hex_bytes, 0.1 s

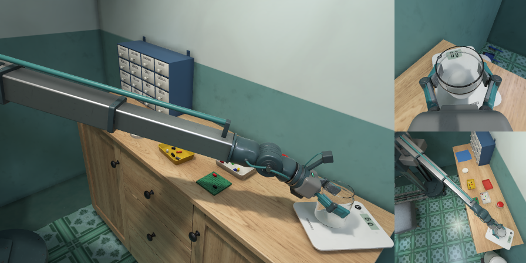R 406 521 575, 88 44 -18, -19 -1 -98, 78. Camera 613, 2 49 87, 100 -4 0

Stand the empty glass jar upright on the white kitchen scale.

7E37FD80D80080080049B
